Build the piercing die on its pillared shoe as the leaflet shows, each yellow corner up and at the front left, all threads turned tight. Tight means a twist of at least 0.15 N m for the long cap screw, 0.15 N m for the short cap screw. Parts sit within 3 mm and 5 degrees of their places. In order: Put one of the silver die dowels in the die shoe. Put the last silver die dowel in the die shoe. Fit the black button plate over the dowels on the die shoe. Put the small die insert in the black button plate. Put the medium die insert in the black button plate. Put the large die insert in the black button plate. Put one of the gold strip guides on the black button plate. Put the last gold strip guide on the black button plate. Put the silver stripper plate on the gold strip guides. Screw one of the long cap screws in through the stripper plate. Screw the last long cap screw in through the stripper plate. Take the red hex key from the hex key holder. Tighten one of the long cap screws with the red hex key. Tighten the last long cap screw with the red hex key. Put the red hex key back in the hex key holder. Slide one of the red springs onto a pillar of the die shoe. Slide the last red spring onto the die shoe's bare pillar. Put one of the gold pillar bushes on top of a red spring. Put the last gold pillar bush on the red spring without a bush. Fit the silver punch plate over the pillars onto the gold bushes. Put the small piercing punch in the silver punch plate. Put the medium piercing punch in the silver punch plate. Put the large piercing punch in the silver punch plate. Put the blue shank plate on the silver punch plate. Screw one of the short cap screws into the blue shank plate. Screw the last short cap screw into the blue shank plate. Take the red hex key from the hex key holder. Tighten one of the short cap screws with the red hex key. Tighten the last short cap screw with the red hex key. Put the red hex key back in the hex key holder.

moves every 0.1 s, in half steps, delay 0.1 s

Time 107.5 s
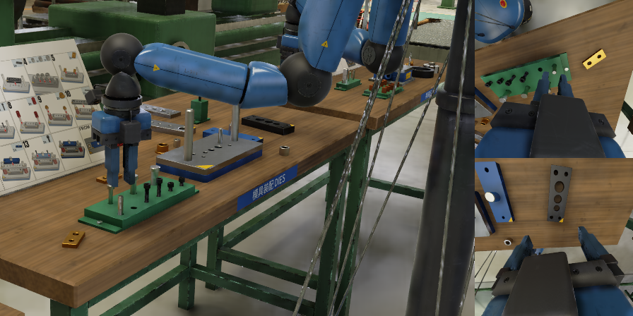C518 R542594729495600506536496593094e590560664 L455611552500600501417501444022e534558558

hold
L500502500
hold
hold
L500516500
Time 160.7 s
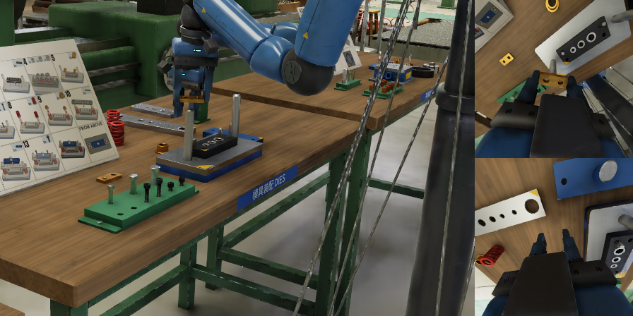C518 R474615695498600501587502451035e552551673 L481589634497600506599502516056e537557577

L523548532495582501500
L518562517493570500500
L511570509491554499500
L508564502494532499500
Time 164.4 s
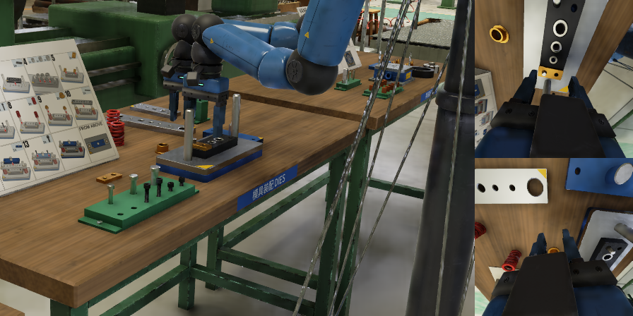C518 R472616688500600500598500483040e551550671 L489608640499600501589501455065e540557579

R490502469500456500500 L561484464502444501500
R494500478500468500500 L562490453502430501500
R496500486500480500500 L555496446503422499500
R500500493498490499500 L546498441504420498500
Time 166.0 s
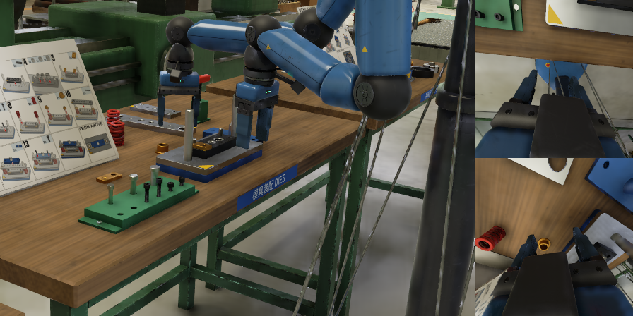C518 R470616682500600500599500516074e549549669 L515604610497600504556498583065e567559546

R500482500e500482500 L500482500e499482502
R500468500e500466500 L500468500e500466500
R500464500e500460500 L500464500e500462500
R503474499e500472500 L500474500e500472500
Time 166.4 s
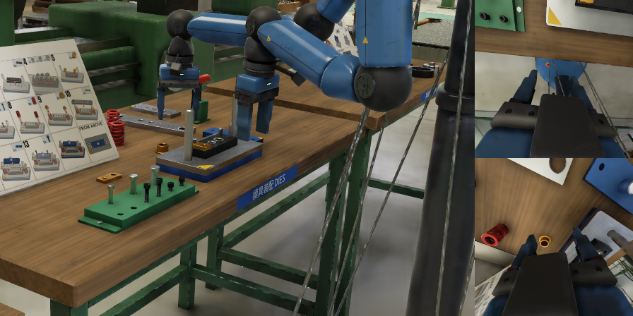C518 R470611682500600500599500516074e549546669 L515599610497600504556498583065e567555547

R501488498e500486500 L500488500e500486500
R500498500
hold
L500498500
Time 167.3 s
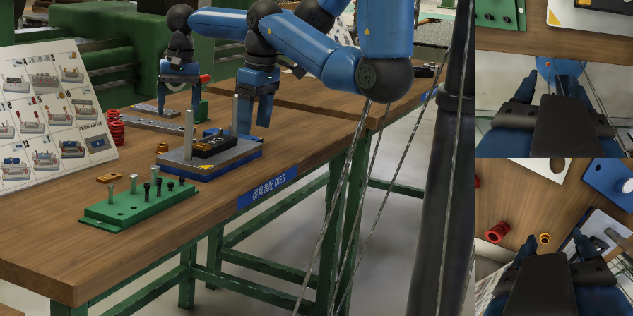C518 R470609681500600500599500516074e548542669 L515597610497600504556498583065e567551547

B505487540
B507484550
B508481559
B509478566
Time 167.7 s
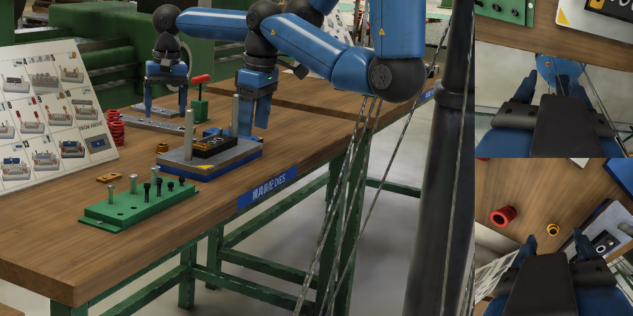C518 R461609672500600500596500528074e541542669 L515597607497600504545498589065e574551550

B509477571
B510476574
B511476576
B511476575
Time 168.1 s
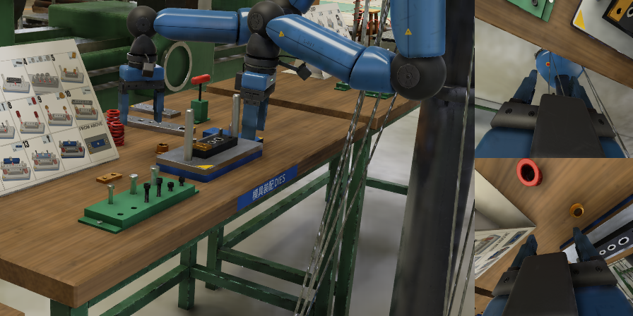C518 R449609653500600500588500548074e527542667 L515596601496600503525498597065e585551558

B510477572
B509478568
B508480562
B507483553
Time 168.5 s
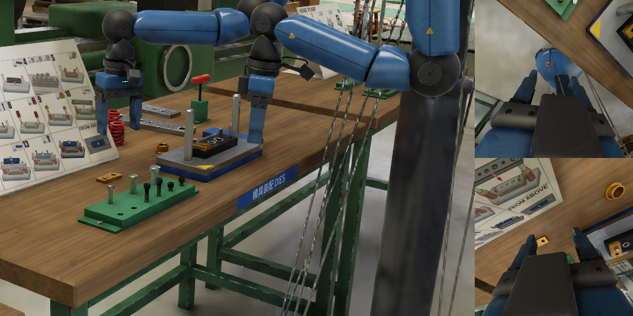C518 R440609631500600500575500566074e513542662 L516597595495600502503498600065e594551569

B505486543
B504489532
B503493521
B501497509
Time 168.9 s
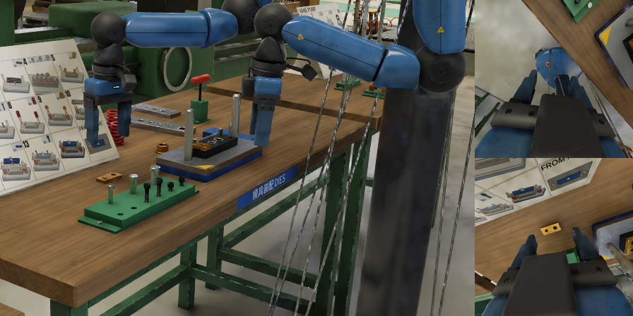C518 R437609617500600500565500576074e506542658 L518597592495600501489498599065e598551576

hold
hold
hold
hold
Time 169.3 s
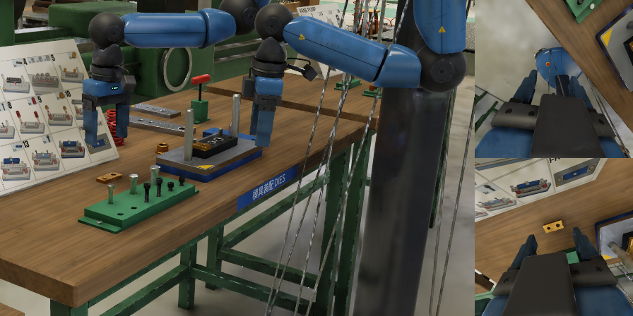C518 R437609615500600500564500577074e505542657 L518597591495600501488498599065e599551577

hold
R500514496500494500500
R504528489500486500500
R508542486500482500500
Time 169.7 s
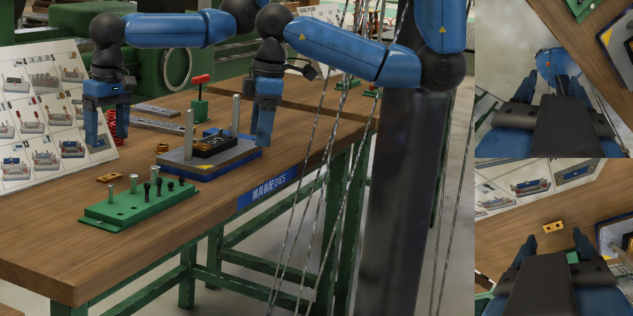C518 R437609615500600500564500577074e505542657 L518597591495600501488498599065e599551577

R507552488500484500500
R505552491500490500500
R501542494
R501526498499498502500
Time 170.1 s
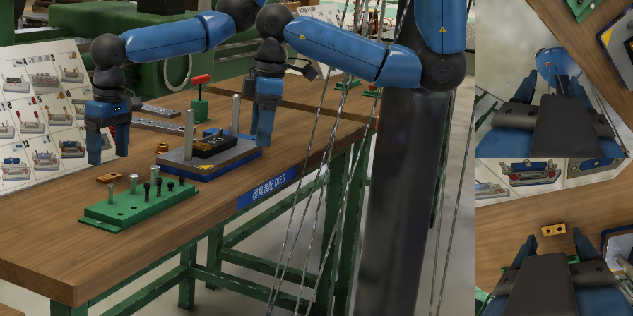C518 R439620613501600500554499584074e503540654 L518597591495600501488498599065e599551577

R500512500
hold
R500500500
hold
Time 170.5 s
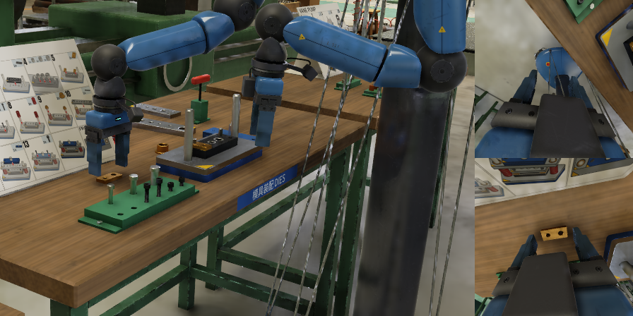C518 R439625612500600500553500585074e502539654 L518597591495600501488498599065e599551577

hold
R500510500
R503520499
R503524499500502500500
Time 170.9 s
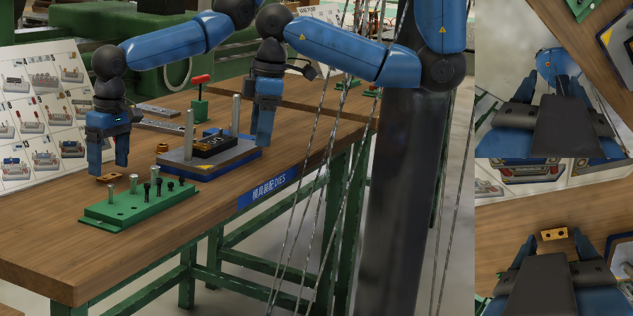C518 R439626612500600500553500585074e501539653 L518597591495600501488498599065e599551577

R502522501
R500512500
hold
hold
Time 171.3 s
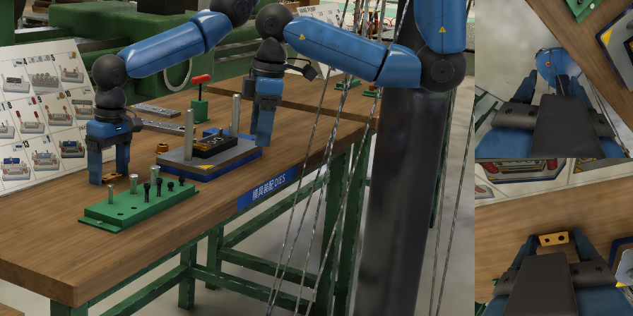C518 R439630612500600500554500584074e500537652 L518597591495600501488498599065e599551577

R502500501500500500460
R502500501500500500460
R500500500500500500460
hold
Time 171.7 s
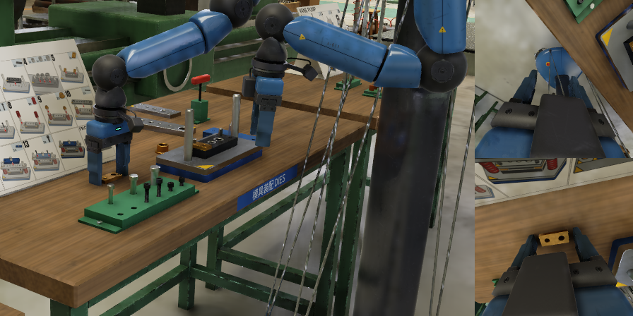C518 R439630612500600500554500584074e500537652 L518597591495600501488498599065e599551577

R500498500500500500460
R502498501500500500460
R500500500500500500490
R500498500500500500490
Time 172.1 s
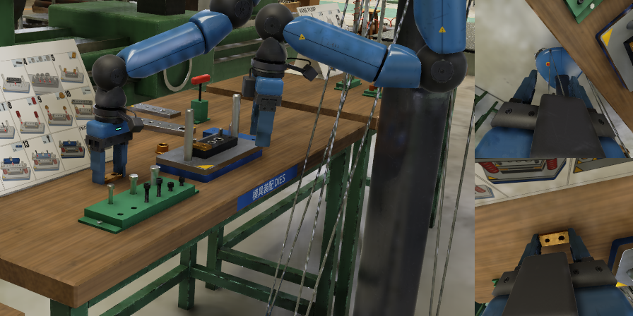C518 R439630612500600500554500584056e500538652 L518597591495600501488498599065e599551577

R500498500500500500490
hold
hold
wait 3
R500488500
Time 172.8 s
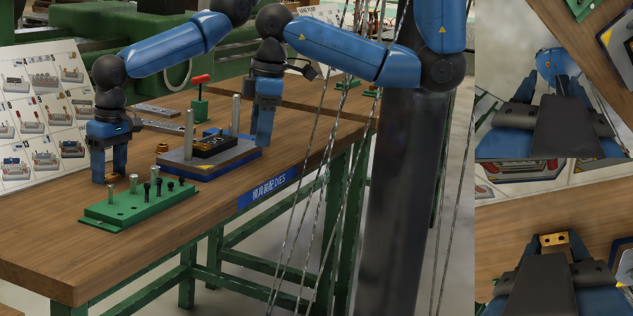C518 R439630612500600500554500584056e500537652 L518597591495600501488498599065e599551577

R502474501
R506458506498496499500
R512448514498492499500
R523450528500484500500
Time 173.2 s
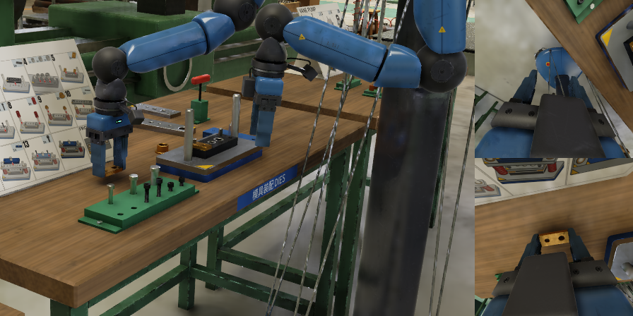C518 R440625613500600500553500585056e503540654 L518597591495600501488498599065e599551577

R534458541501472498500
R546466555501462498500
R555468565500454500500
R563472574500448500500
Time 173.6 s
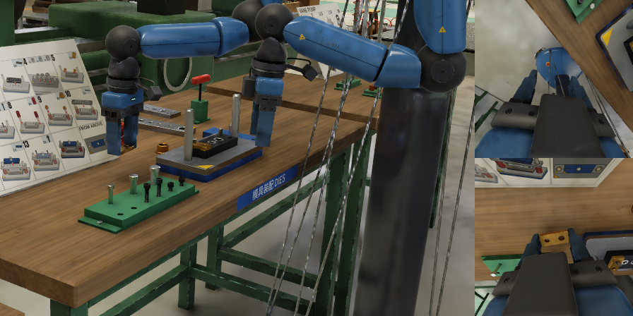C518 R447615621500600499535501594056e514547663 L518597591495600501488498599065e599551577

R569472580501444498500
R574474583501442498500
R577474582500440500500
R580476577500438500500
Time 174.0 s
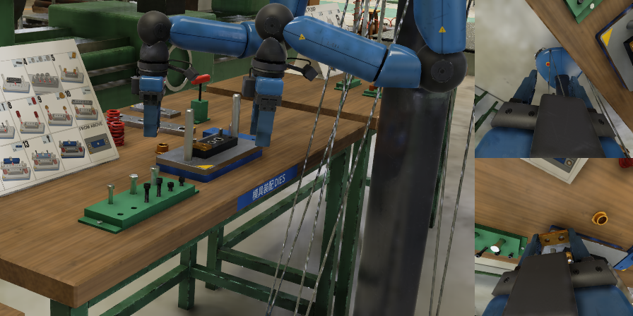C518 R461609638501600499494501600056e532552675 L518597591495600501488498599065e599551577

R584478570500436500500
R589480566501436498500
R591484563503434499500
R588492556502436501500
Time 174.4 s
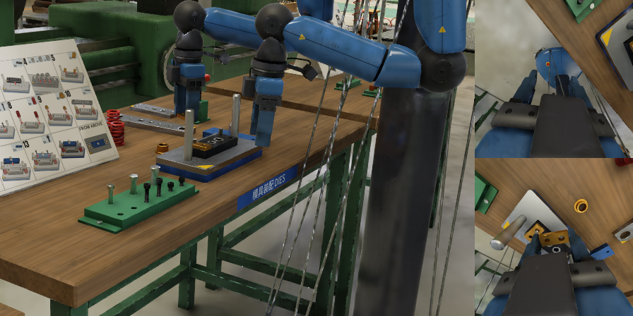C518 R480603654501600498449502586056e553552685 L518597591495600501488498599065e599551577

R580502549502444501500
R564514538502456501500
R546524525500466500500
R526530515500480500500
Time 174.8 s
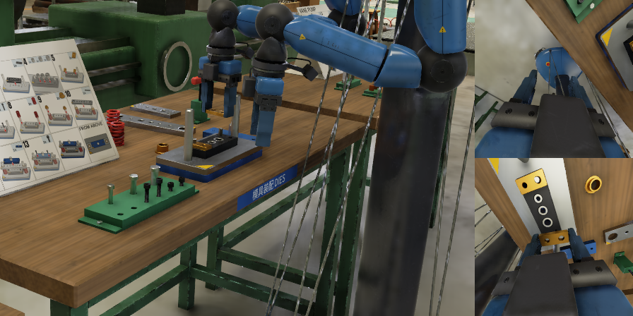C518 R497604665500600500418500557056e572547690 L518596591495600501488498599065e599551577

R512532507
R505522503
R502510501
R502504501
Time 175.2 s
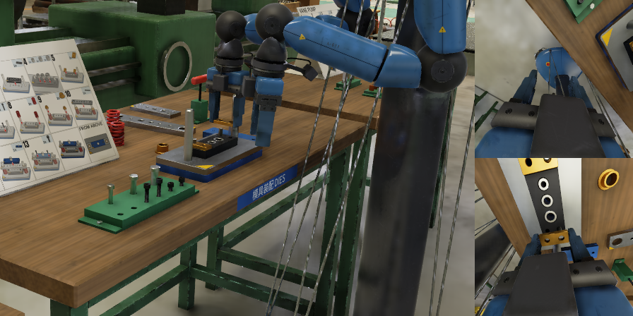C518 R501610667500600500413500550056e576546691 L518597591495600501488498599065e599551577

R500502500
hold
hold
hold
R501504498
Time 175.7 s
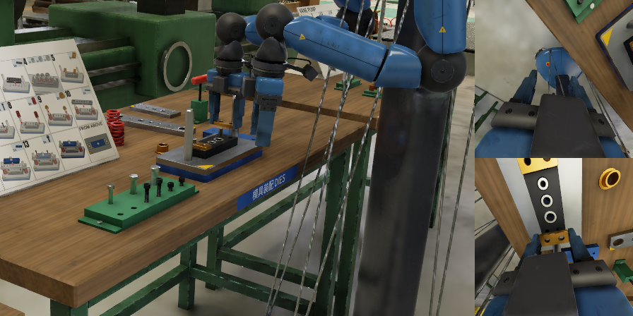C518 R501611667500600500413500550056e576546691 L518597591495600501488498599065e599551577

R502508497
R501512498
R500512500
R500516500
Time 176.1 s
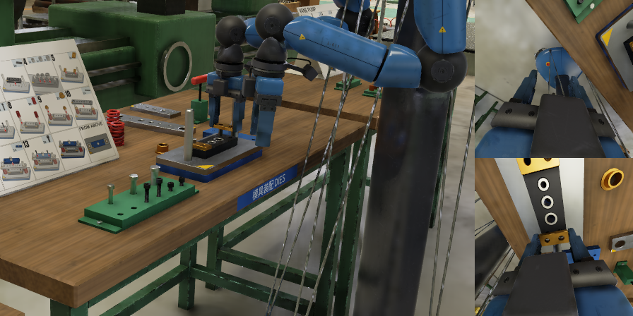C518 R501613666500600500413500550056e576546691 L518597591495600501488498599065e599551577

R500518500
R500518500
R502514501
R500508500
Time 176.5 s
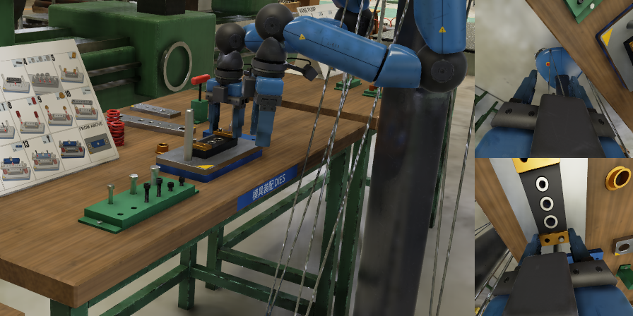C518 R501617666500600500413500550056e576546691 L518597591495600501488498599065e599551577

hold
R500500500500498500500
hold
hold
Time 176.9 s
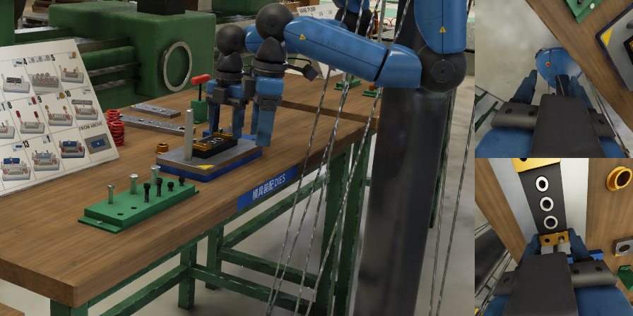C518 R501617667500600500413500549056e576546691 L518597591495600501488498599065e599551577

R501500498500500500510
R501500498500500500509
hold
hold
hold
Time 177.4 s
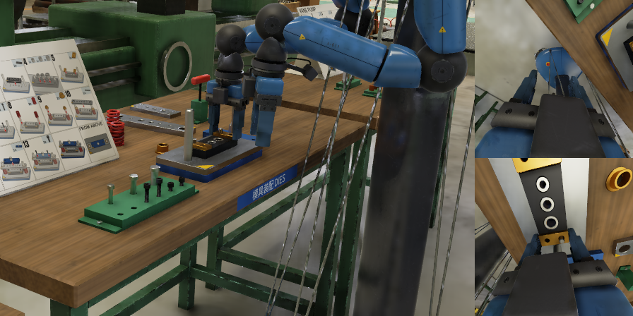C518 R501617666500600500413500549056e576546692 L518597591495600501488498599065e599551577

hold
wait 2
R500488500
R499474502
R493460508502504497500
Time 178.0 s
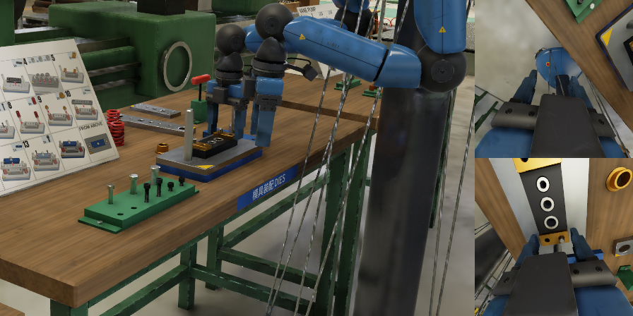C518 R501616666500600500413500549065e576546692 L518597591495600501488498599065e599551577

R486454515504510493500
R470464531506524490500
R453478549507540488500
R441492569508548486500
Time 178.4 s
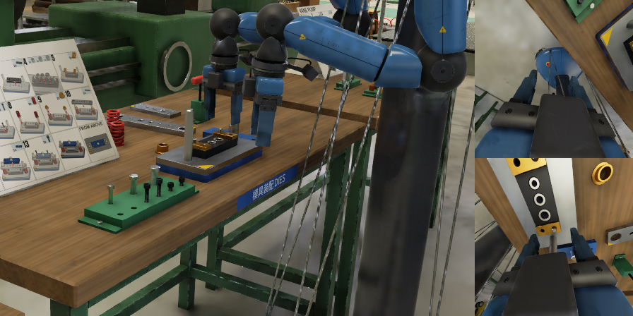C518 R497608670505600502418503557065e572548687 L518596591495600501488498599065e599551577

R437500588507552488509
R437504600504552493500
R441504604502548497500
R443506608502546501500
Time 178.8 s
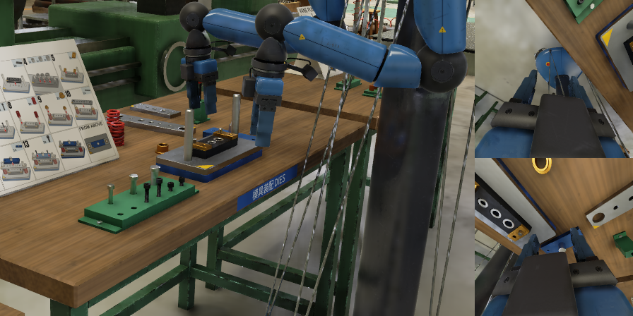C518 R484607688514599502446506584065e556552679 L518597591495600501488498599065e599551577

R447506610504546505500
R446506612505546508500
R446508612505546508500
R446508612504546505500
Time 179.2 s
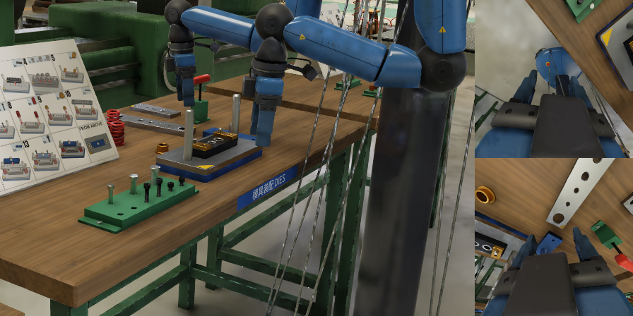C518 R474608709512599498474505596074e539553682 L518596591495600501488498599065e599551577

R446508612504546505500
R446508612506546506500
R446510612506546506500
R448514608505544508500
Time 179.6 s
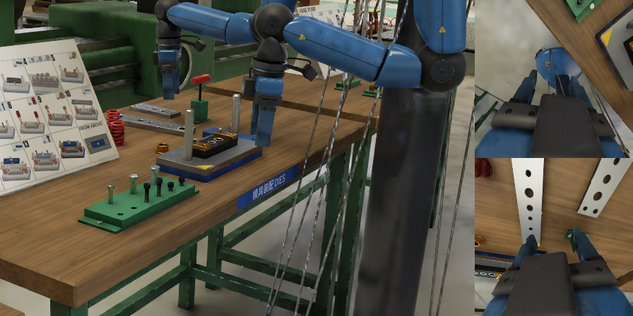C518 R462610733508600497508503600074e522550693 L518597591495600501488498599065e599551577

R451518603505542508500
R459528585506536506500
R469538565504528505500
R479542539504516505500
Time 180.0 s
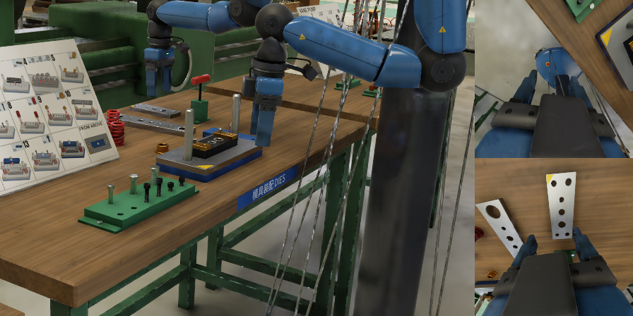C518 R450615758502600498543501590074e509542708 L518596591495600501488498599065e599551577

R488538521
R496528507
R499516502
hold
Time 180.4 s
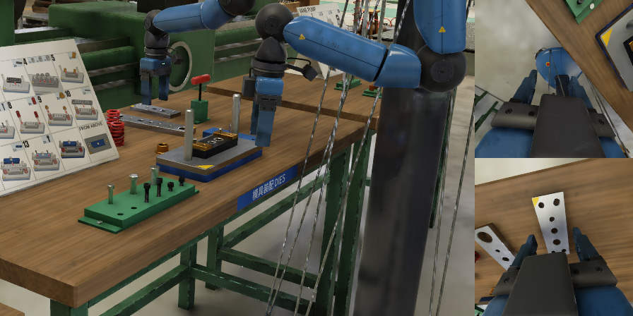C518 R447623764500600500549500587074e503537715 L518597591495600501488498599065e599551577

hold
hold
R498500499500502500500
hold
R500508500
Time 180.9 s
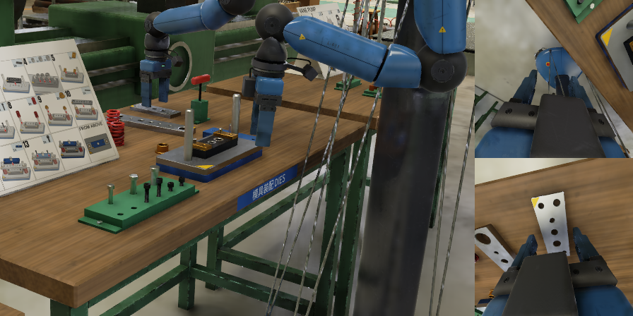C518 R447624764500600500549500587074e503537715 L518597591495600501488498599065e599551577

R502522501
R503528502
R501526503
R500518500
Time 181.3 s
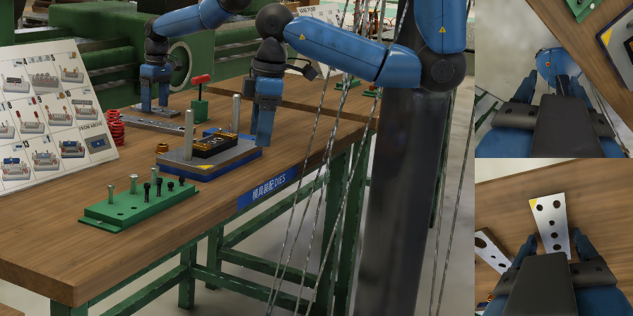C518 R447628764500600500550500587074e501535716 L518597591495600501488498599065e599551577

hold
hold
R501500498500500500460
R500500500500500500460
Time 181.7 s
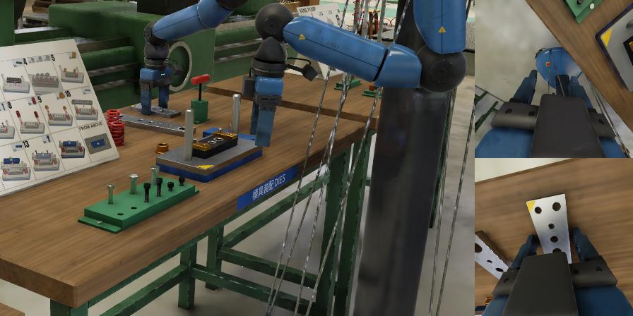C518 R447630764500600500550500587074e500533718 L518597591495600501488498599065e599551577

R500498500500500500460
R500498500500500500460
R500500500500500500490
R500500500500500500490
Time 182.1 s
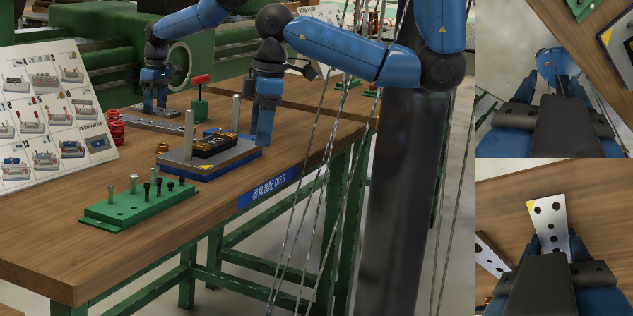C518 R447630764500600500550500587056e500533718 L518597591495600501488498599065e599551577

R500500500500500500490
hold
hold
hold
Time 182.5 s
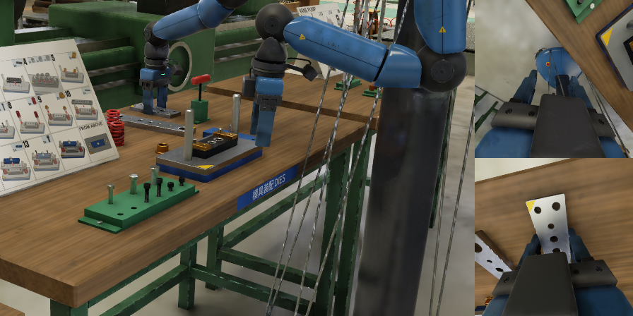C518 R447630764500600500550500587056e500533718 L518597591495600501488498599065e599551577

hold
R500488500
R501474498
R499456495501498503500
R501444482501496503500
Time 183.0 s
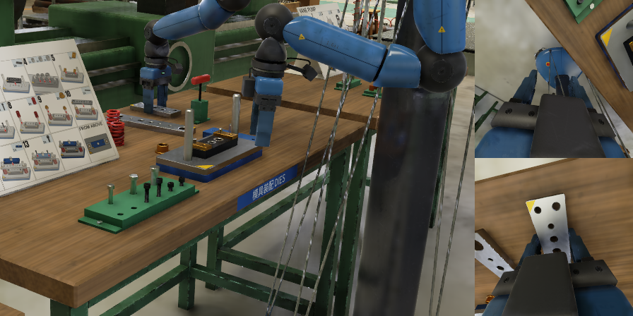C518 R447628764501600500550500587056e501535716 L518597591495600501488498599065e599551577

R506442462501490503500
R511452442502484504500
R514462420502476504500
R518468406501470503500
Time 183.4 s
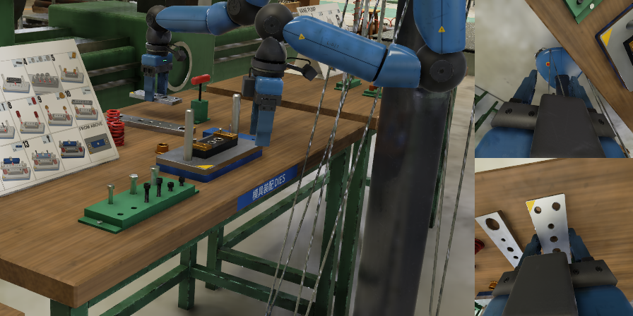C518 R448619758498600500545500589056e510543706 L518596591495600501488498599065e599551577

R524472396502464501500
R533474389502460501500
R537476385501458503500
R539476386501456503500
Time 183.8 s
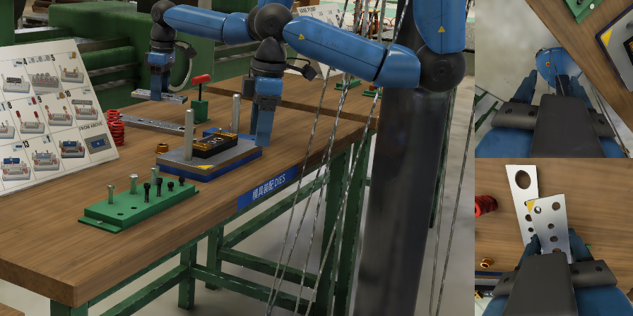C518 R454612734497600501518499598056e524551691 L518597591495600501488498599065e599551577

R542478385502454501500
R544478386500454500500
R544478386500454500500
R544478386499454502500
